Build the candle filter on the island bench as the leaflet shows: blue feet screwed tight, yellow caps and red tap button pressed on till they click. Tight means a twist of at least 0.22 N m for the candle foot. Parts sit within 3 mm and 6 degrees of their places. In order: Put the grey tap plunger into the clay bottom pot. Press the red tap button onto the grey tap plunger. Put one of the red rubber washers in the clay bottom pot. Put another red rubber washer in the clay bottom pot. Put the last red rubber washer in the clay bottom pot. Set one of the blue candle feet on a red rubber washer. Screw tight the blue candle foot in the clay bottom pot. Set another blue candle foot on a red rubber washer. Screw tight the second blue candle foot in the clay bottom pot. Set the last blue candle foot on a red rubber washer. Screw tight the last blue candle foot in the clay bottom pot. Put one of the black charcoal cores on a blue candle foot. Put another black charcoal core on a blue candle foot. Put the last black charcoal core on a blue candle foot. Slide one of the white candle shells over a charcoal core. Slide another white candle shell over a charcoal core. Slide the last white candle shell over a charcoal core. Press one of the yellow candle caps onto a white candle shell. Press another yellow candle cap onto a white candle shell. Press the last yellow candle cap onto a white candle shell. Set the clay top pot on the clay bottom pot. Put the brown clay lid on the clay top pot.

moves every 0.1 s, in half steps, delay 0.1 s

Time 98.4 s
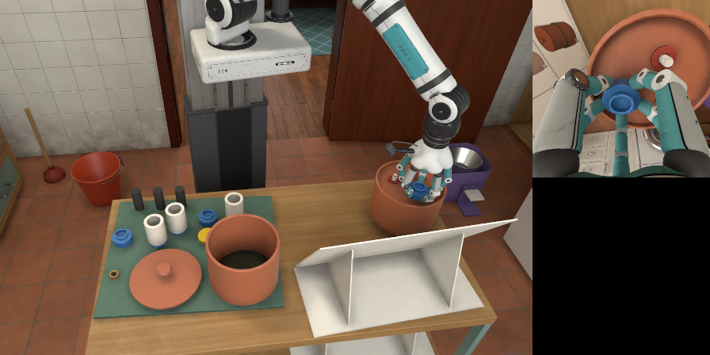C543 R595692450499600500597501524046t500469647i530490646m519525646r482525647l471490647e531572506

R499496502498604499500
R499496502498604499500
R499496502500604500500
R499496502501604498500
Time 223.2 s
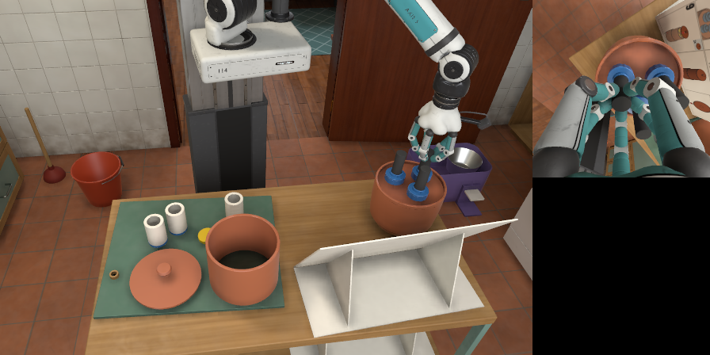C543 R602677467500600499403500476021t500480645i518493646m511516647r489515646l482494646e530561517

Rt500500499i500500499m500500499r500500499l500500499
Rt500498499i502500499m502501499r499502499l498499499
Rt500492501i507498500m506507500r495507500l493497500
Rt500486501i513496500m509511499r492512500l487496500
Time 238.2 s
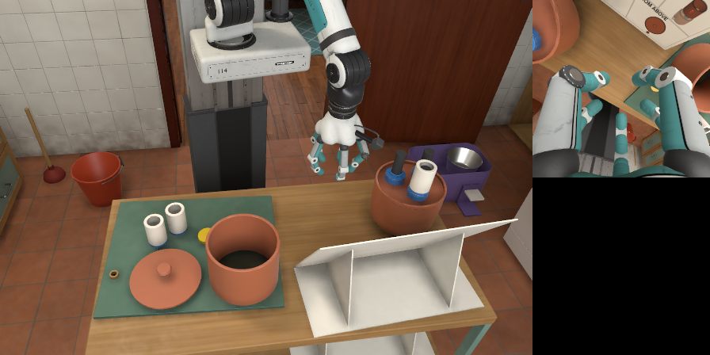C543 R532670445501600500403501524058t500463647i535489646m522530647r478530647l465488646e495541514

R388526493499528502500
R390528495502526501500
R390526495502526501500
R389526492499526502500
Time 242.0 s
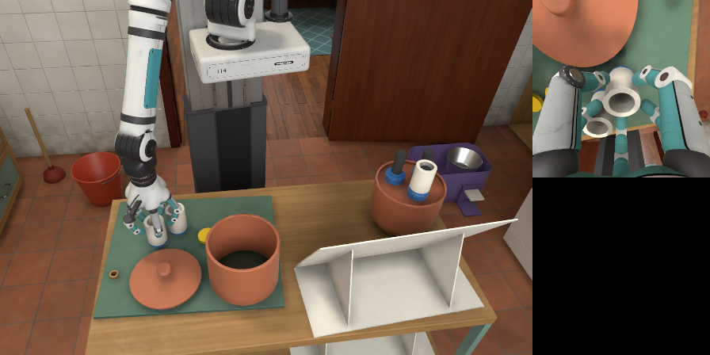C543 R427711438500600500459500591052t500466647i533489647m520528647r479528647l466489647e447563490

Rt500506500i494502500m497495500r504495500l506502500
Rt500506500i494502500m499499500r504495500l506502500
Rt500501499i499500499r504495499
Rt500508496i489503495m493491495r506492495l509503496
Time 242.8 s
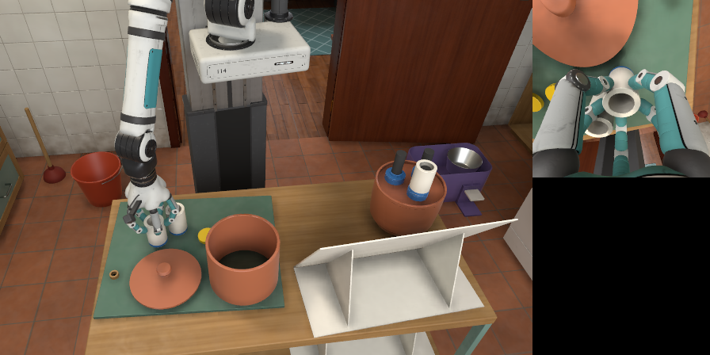C543 R427709437500600500459500591042t500471646i528490646m517524646r484523646l473492646e447562491

R500458503t500534478
R502464501l542511467
R502480501
hold
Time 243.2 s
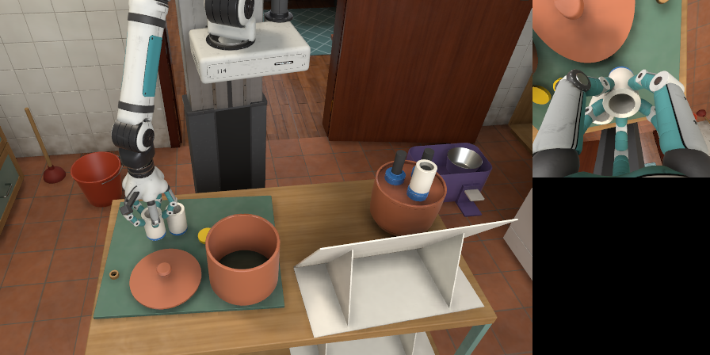C543 R427703438500600500459500591041t500472646i528491646m517524646r483523646l473493646e448558494

R500498503
hold
hold
R503464502
R508430503i457516465m474461466l543510467
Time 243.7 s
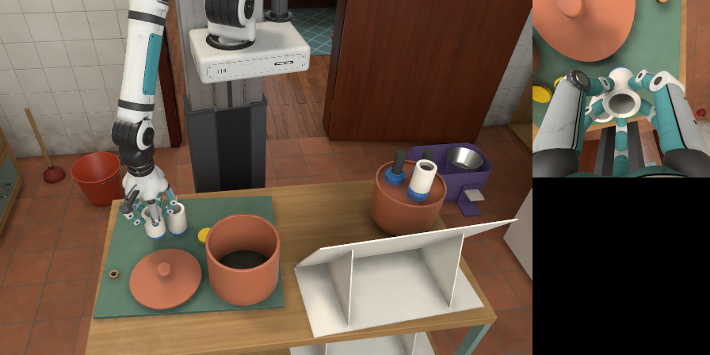C543 R427701438500600500459500591041t500472646i528491646m517524646r483523646l473493646e449556495

R525410507
R547412512
R571428513500494500500
R589448517500488500500
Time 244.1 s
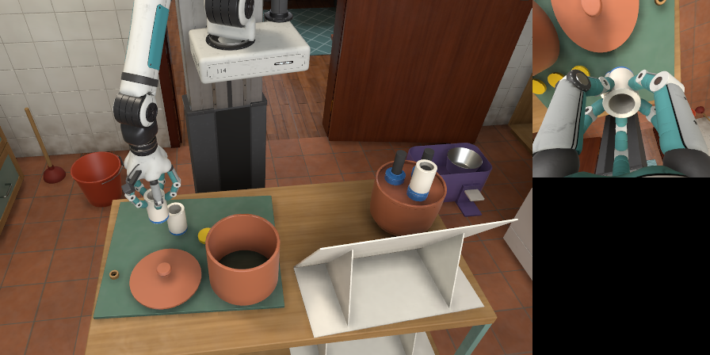C543 R434684439500600500458500591041t500472646i528491646m517524646r483523646l473492646e457545505

R598464518501474498500
R601472521501462498500
R602478522501458498500
R604478521500456500500
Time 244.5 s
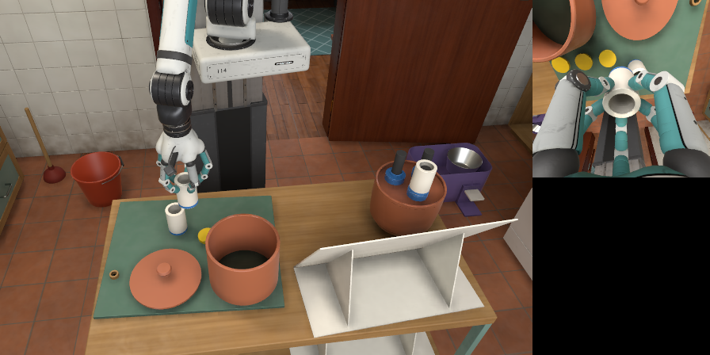C543 R455677442500600500440500580041t500472646i528491646m517524646r483523646l473492646e467539512

R604478521500456500500
R604478521501456498500i457516465m475461466l543510467
R602478519500456497500
R602478519500456497500
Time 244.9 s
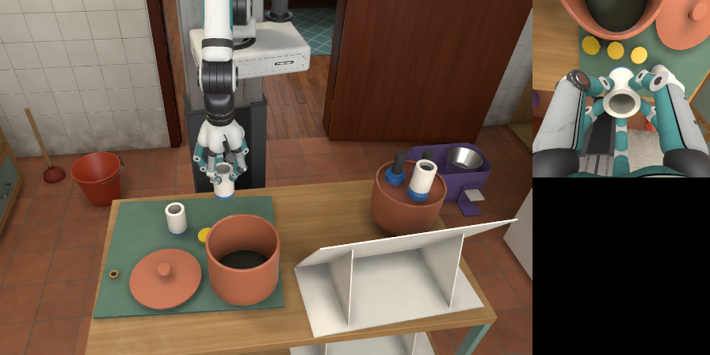C543 R481672447499600500415500553041t500472646i528491646m517524646r483523646l473492646e475536518

R602478519501456498500
R602478519501456498500
R602478519500456497500
R602478519500456497500i457517465m476460466l543509467
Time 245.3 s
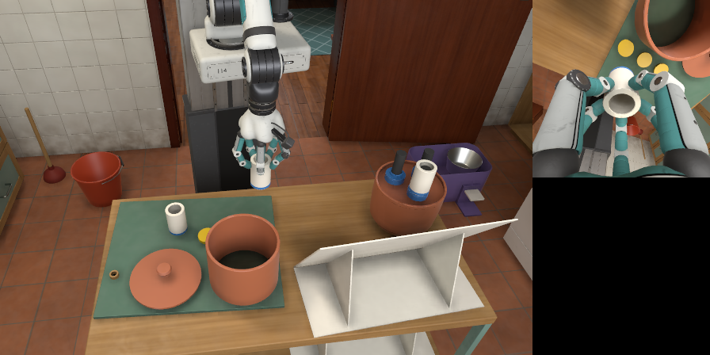C543 R503668451500600500402500522041t500472646i528491646m517524646r483523646l473492646e482535522

R602478519501456498500
R602478519501456498500
R602478519500456497500
R601478521500456497500
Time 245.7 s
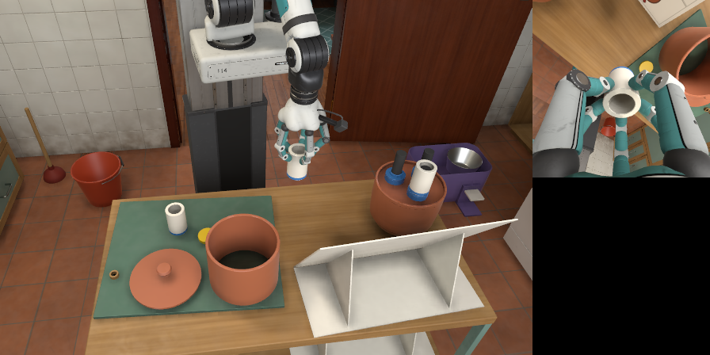C543 R526664455500600500401500489041t500472646i528491646m517524646r483523646l473492646e489535524

R599478520500456497500
R599478520501456498500
R600478518501456498500
R602476519500456497500
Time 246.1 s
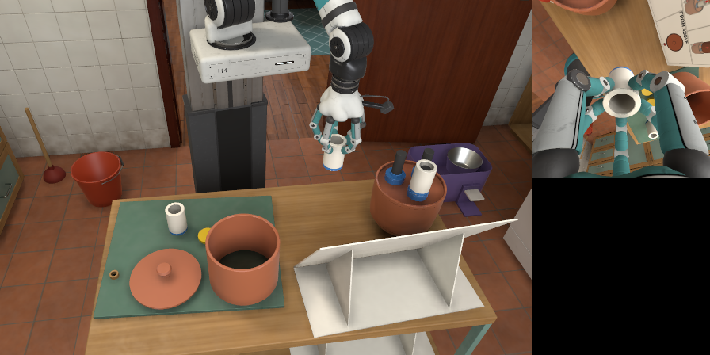C543 R545660458500600500408500461041t500472646i528491646m517524646r483523646l473492646e497537524

R601476521498456499500
R599478520498456499500
R599478520501456498500
R598480518501460498500
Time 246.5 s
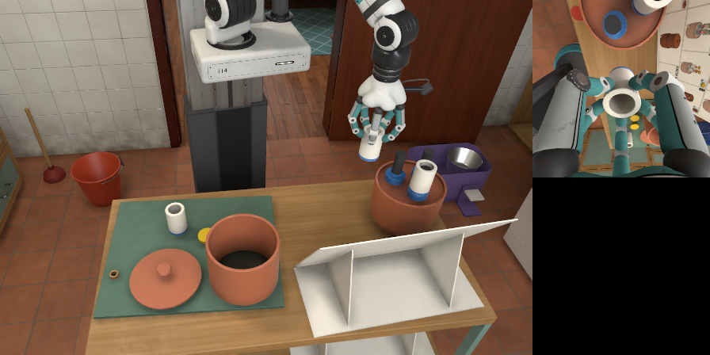C543 R568656462500600500426500433041t500472646i528491646m517524646r483523646l473492646e506541524

R580492515500470497500
R557506512500482497500
R528508507500492500500i456517464m477459466r526464467
R508502503500498500500
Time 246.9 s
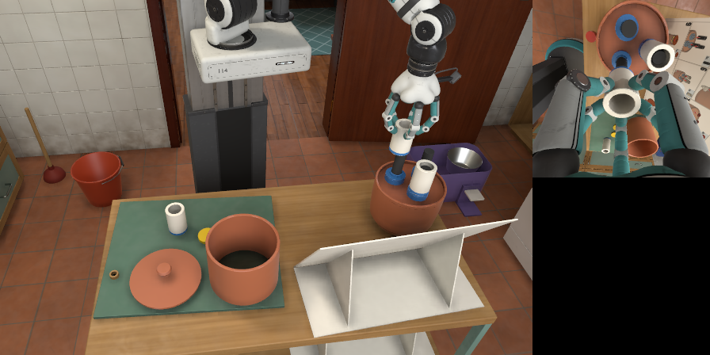C543 R584656465500600500440500420041t500472646i528491646m517524646r483523646l473492646e514545522

hold
hold
R496496502
hold
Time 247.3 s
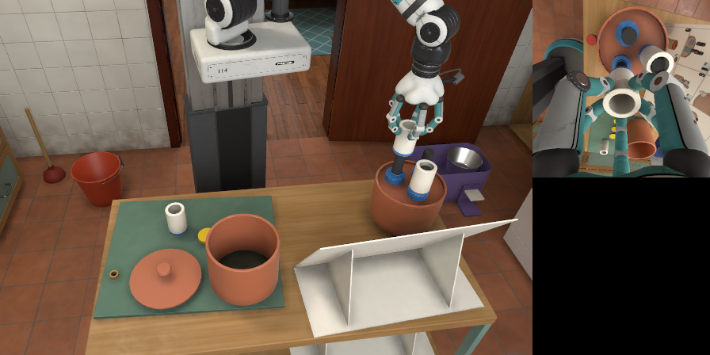C543 R584655465501600500440500420041t500472646i528491646m517524646r483523646l473492646e514545522

R494496501
hold
R494496501
hold
hold
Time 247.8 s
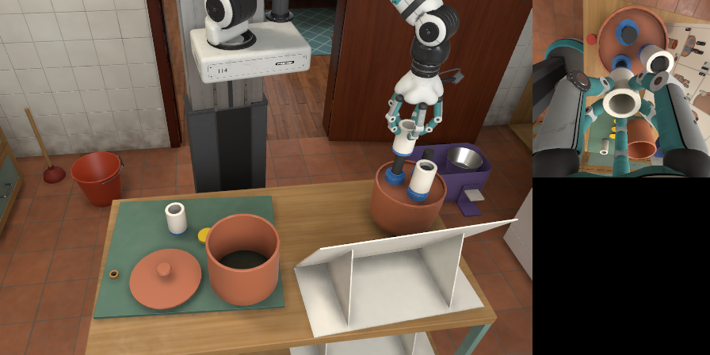C543 R584655465501600500440500420041t500472646i528491646m517524646r483523646l473492646e513545522

R498510503m478459466l543508468
R498526503
R498544503i456518463
R498556503
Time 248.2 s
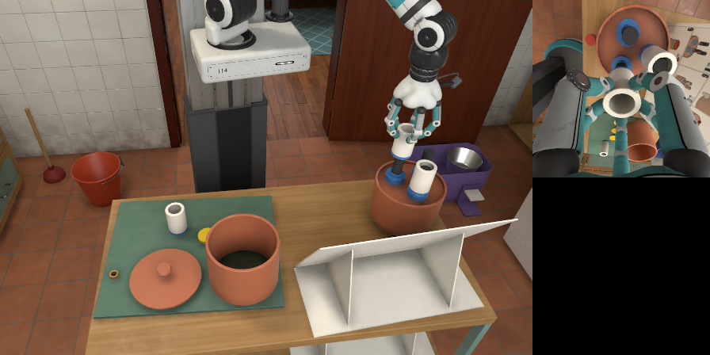C543 R584661465501600500440500420041t500472646i528491646m517524646r483523646l473492646e515547521

R498558503
R498550503
R496534502
R496522502
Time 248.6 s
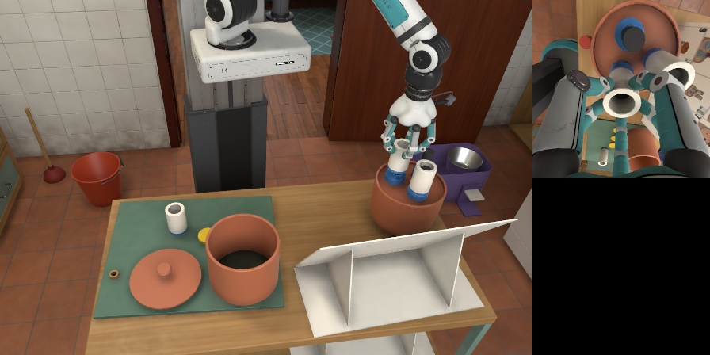C543 R584672465500600500440500420041t500472646i528491646m517524646r483523646l473492646e519550518

R497516500
R497514500
R496508502i457518464r525464468
hold
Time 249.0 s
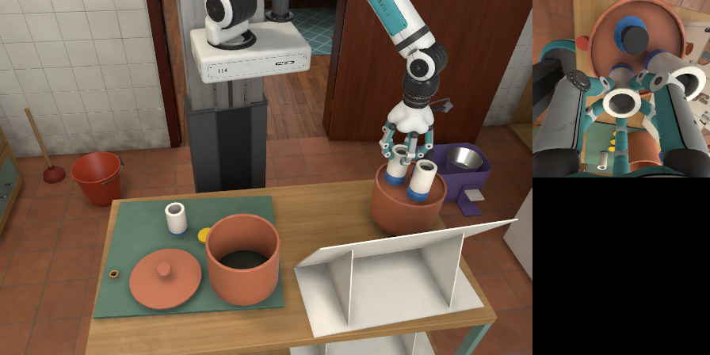C543 R584675465501600500440500420041t500472646i528491646m517524646r483523646l473492646e520552517

hold
Rt500526485i464514475m482466476r520471478l534507478
Rt500509496i486506494m493487494r508489494l513502494
Rt500499500i500500501m500500501r500500501l500500501
Ri500501500m500501500r500501500l499500500
R498502503i500501500
Rt500500499i500501499m500500499r500500499l500500499
Rt500498499i502500499m502501499r499501499l498499499
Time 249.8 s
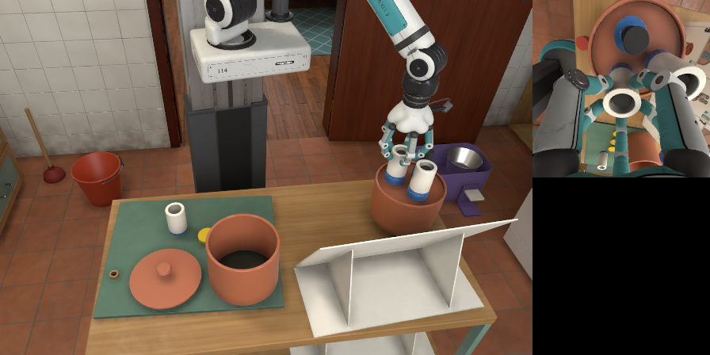C543 R584675465501600500440500420046t500469646i530490647m518527647r482525646l471492646e520552517

Rt500494500i506498499m504504500r496505500l494497500
Rt500493500i506498499m504504500r495506500l494497500
Rt500496501i504499500r497504501l496498501
R497492500i501500500m501501500
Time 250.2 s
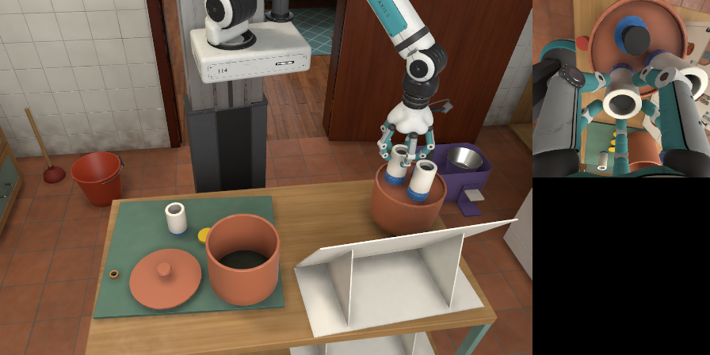C543 R584676465501600500440500420058t500462646i536489646m522530646r478530646l465489646e520552517

R496464499
R490434500
R467420500
R441428497
